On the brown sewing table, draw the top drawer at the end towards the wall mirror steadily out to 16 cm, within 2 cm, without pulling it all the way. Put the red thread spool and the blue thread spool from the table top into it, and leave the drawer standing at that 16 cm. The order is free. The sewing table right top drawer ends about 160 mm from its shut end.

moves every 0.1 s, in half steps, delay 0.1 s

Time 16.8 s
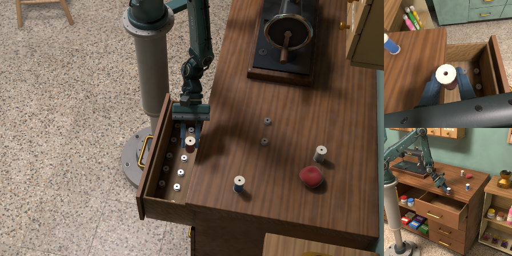C554 R491824460493566425400497506029

R436540477492518497500
R461530485492512495500
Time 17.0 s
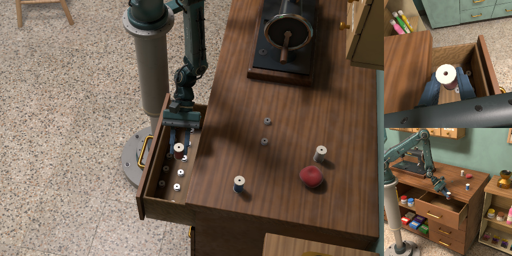C554 R484828457488565424401498514029

R483518493494506496500
hold
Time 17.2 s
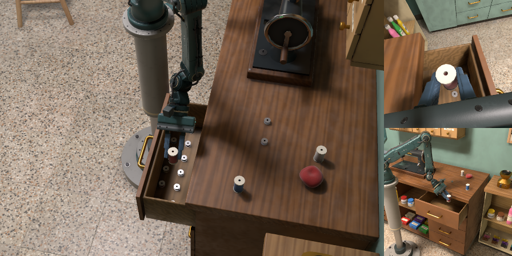C554 R482830457488563423401500516029

hold
hold
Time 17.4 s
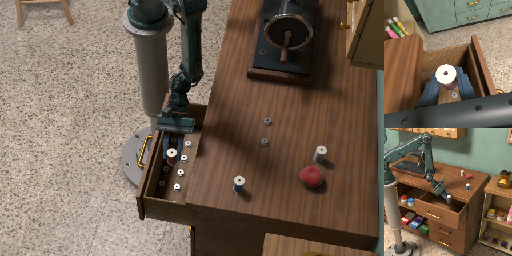C554 R481830456488563423401500516029

R502524498500502500500
R502548498500504502500
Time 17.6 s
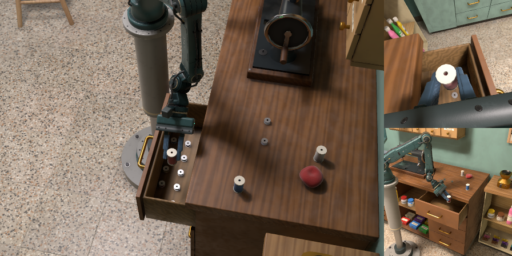C554 R482831456487563423401501517029

R500574496
R501582492500502500500
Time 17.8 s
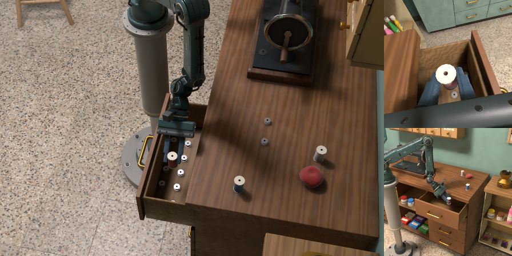C554 R482838456486563423402500518029

R501582490
R503572490500498500500
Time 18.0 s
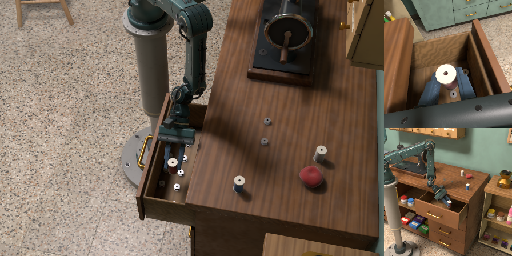C554 R482847455486563423402500518029

R505562490500494500500
R507558488500490500500
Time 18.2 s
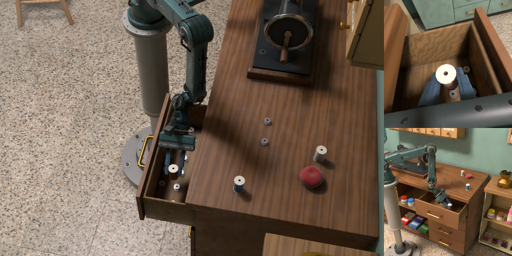C554 R482853454487563423401500517029

R511552485500486500500
R515548485500482500500
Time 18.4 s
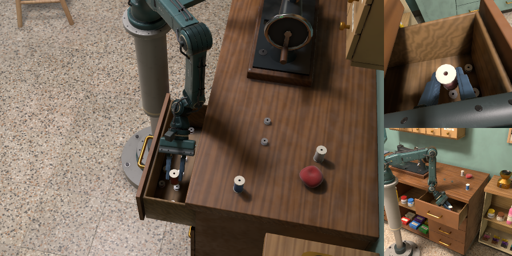C554 R483857453489563423401500514029

R517544483500478500500
R519542485502476498500
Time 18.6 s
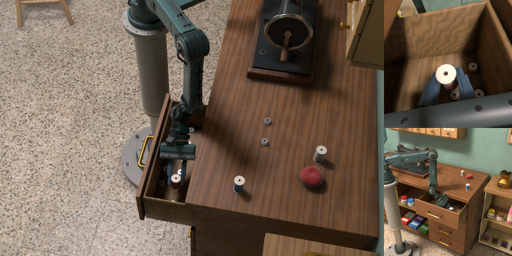C554 R484862451494563422400500508029

R519538485502476498500
R517532487500476500500
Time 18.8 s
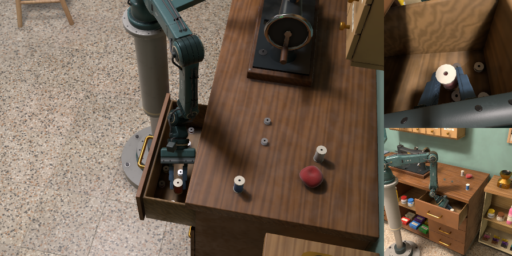C554 R487866449502563422400500498029

R511528491500480500500
R509522491500484500500
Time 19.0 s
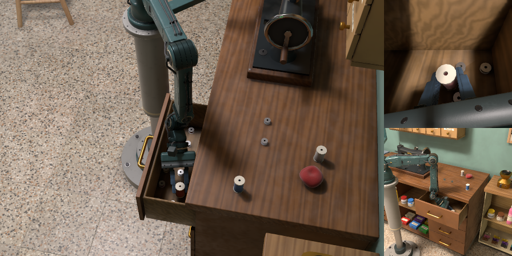C554 R488869448507563423400500491029

R506516494500490500500
R504510496500494500500
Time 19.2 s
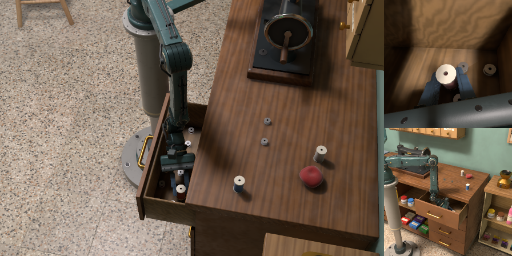C554 R489871447510563423401499487029

hold
hold
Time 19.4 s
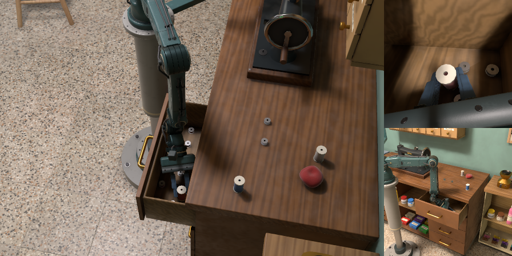C554 R489872447511563423401500486029

hold
R500502500500500500537
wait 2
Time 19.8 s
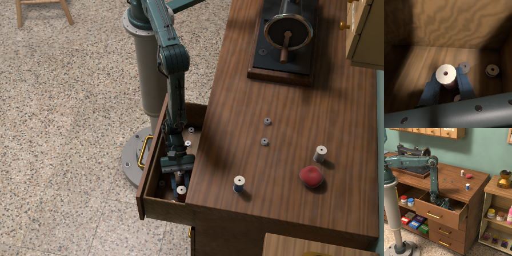C554 R489872447511563423401500486029

hold
hold
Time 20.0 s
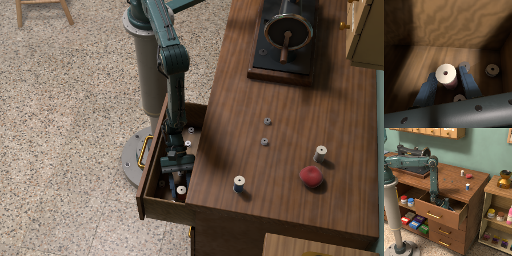C554 R489872447511563423401500486063

hold
R498494502500502500500
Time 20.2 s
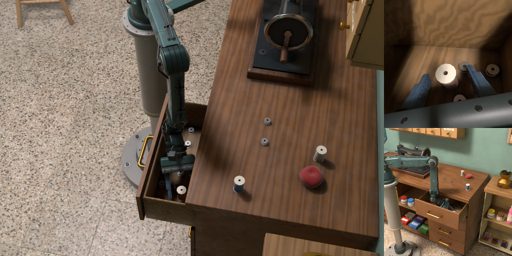C554 R489872447511563423401500486066

R496484506500508500500
R489472509500516500500
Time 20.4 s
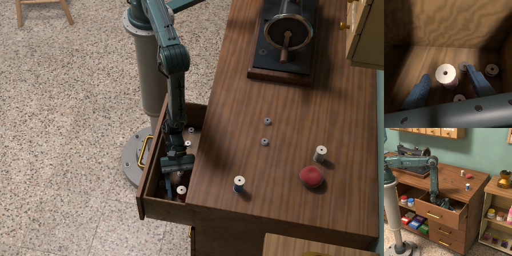C554 R488871448510563423401500487066

R485464515500524500500
R481458517500528500500
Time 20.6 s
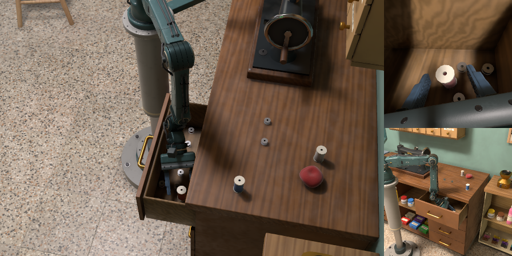C554 R487867449504563422400500495066

R479452518500530500500
R476446520500530500500
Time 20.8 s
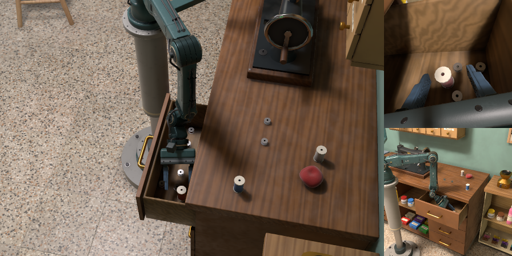C554 R485863451497563423400500504066

R481438519500524500500
R487428517500518502500
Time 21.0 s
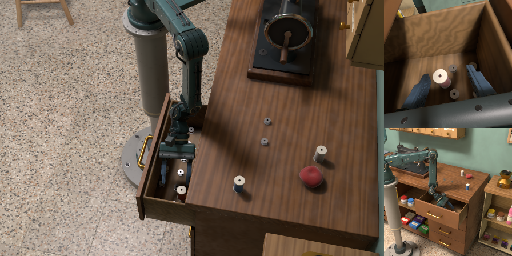C554 R483859452491563423401500512066

R491416515500512502500
R493404513
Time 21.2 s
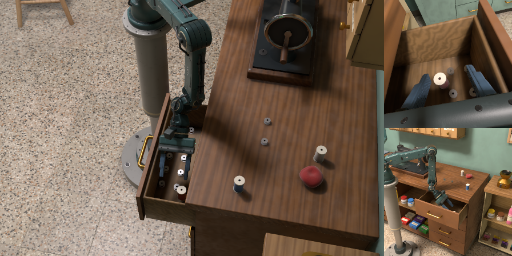C554 R482849454486563424402500517066

R491394507
R502394496500498498500
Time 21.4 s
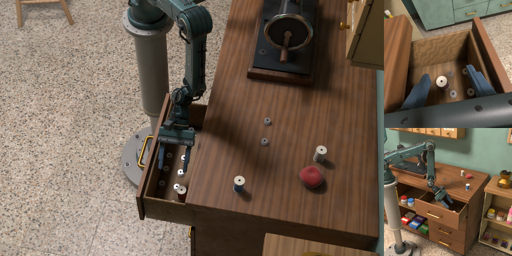C554 R481839456486563424402500518066

R523402482500494494500
R552414470499490492500
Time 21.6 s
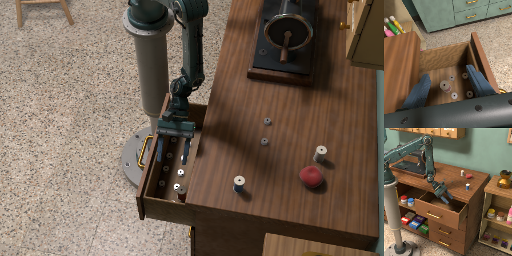C554 R483829454488563424401501517066

R579428462496484494500
R597444461496482496500
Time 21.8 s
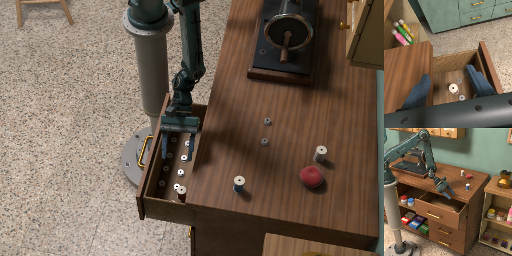C554 R490821451493563423401504512066

R601452462498480496500
R605458460498480498500
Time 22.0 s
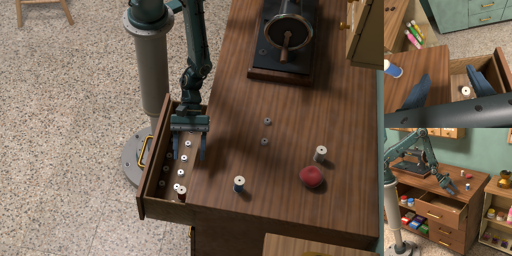C554 R500817447499562422400505506066

R605466460500480500500
R609478462500480502500
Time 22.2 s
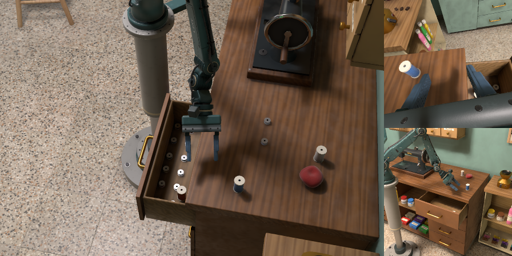C554 R510813443504562422400505499066

R603494464500480506500
R590506473499482508500
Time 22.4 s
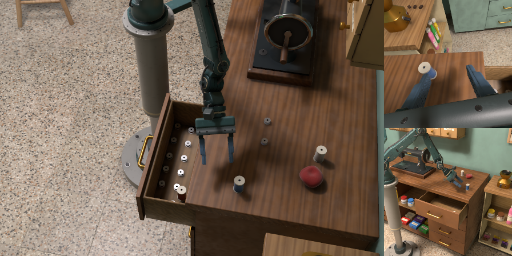C554 R520812439508562422400503492066

R568510481502486506500
R541508489502492504500
